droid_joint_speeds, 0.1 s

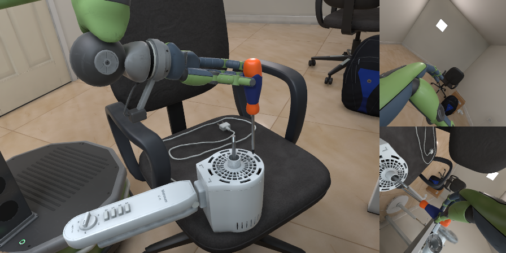R joints 99 58 -17 102 -74 -93 -89, 41 -803 781, 40 -90 -17, 87 43 -24, 20, tips 27 49 145, 24 87 145, 6 82 147. L joints -20 52 0 139 -4 -83 56, 532 -86 1015, 38 -88 -27, -92 -36 -12, 118, tips 15 27 141, 23 -110 144, 6 -110 144. Torso joints 527. Camera -432 -980 987, 72 47 -52, 50 -86 -10

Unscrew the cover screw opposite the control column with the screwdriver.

[-0.04, -0.07, 0.68, 0.70, 1.72, 0.01, -0.48, 0.95, 0.000, 0.000, 0.000, 0.000, 0.000, 0.000, 0.000, 0.000, 0.000, 0.00, -0.02, 0.00, 0.00, 0.01, 0.01, 0.00, 0.00, 0.000, 0.000, 0.000, 0.000, 0.000, 0.000, 0.000, 0.000, 0.000, -0.005]
